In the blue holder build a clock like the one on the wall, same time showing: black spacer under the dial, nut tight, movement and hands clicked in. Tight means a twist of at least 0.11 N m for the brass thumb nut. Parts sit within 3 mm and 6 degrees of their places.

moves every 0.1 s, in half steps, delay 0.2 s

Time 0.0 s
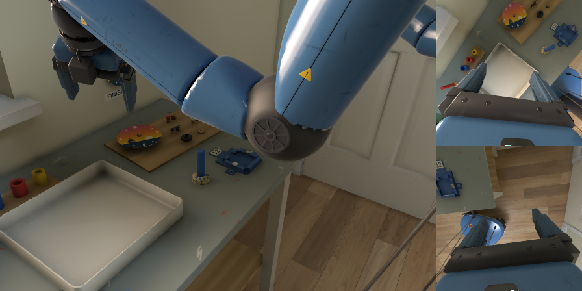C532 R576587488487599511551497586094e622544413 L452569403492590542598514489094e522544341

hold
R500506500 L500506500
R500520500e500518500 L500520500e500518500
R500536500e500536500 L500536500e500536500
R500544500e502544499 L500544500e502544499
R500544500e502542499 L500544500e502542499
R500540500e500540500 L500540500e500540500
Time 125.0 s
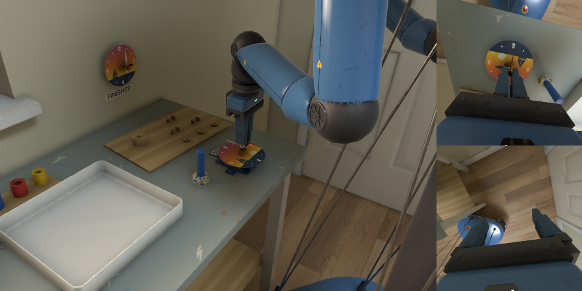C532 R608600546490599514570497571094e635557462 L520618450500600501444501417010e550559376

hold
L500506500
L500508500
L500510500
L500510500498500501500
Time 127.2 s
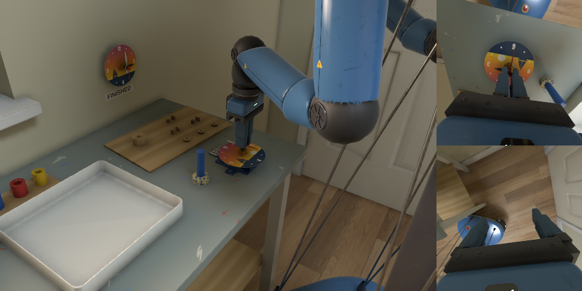C532 R608600546490599514570497571094e635557462 L520620450500600501445501417010e550559376

L502504499
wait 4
L502502499
L502498499
hold
hold
hold
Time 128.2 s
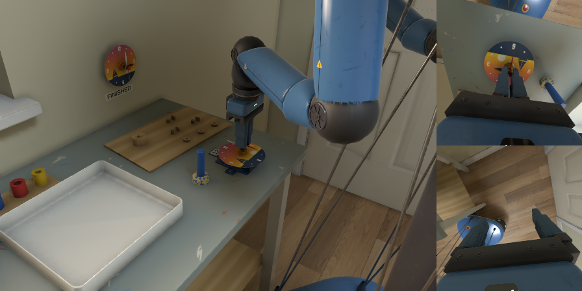C532 R608600546490599514570497571094e635557462 L520620450500600501445501417010e551559376

hold
hold
L502500499500500500510
L502502499
hold
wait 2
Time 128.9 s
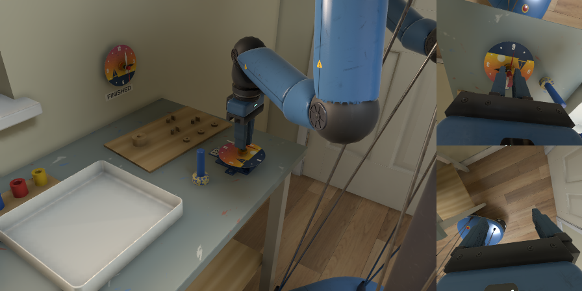C532 R608600546490599514570497571094e635557462 L521621450500600501445500417020e551559375

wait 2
L498482501500500500504
L491462505503498500521
L466450514509492505500
L437448524516484510538
L412450534522478515500
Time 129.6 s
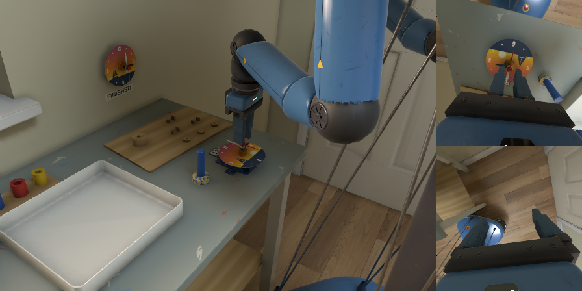C532 R608600546490599514570497571094e635557462 L519615451499600503446502416030e551559376

L398450539525476519518
L393448538528474519500
L392450534529472521500
L401456527528476519500
L421464519524480517500
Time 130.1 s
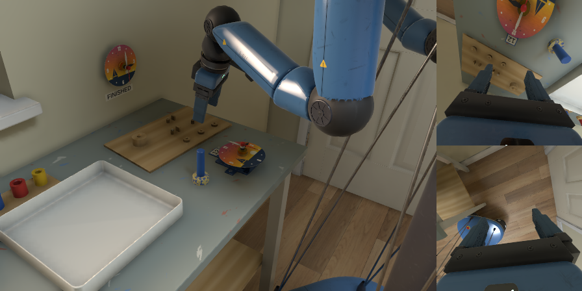C532 R608600546490599514570497571094e635557462 L493601460482596523464515408069e552560383

L444474513517484512500
L465482510511490507500
L482490506505496503500
hold
hold
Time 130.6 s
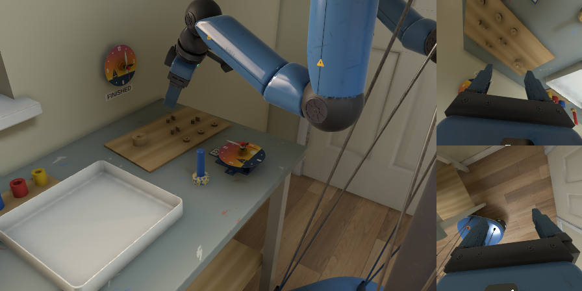C532 R608600546490599514570497571094e635557462 L476593465467588535475527407069e550561389

hold
hold
hold
hold
hold
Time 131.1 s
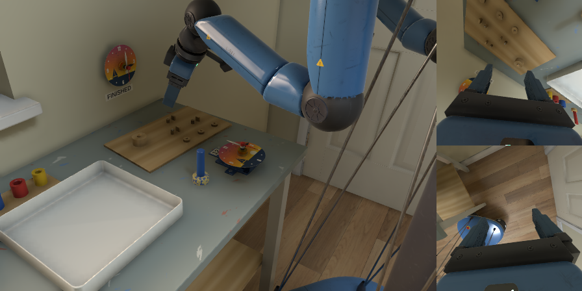C532 R608600546490599514570497571094e635557462 L476593465467588535475527407069e550561389

hold
hold
hold
hold
hold
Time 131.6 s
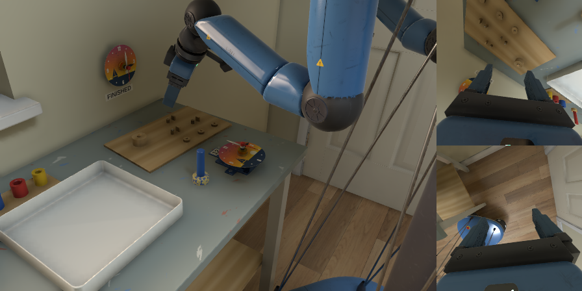C532 R608600546490599514570497571094e635557462 L476593465467588535475527407069e550561389

done
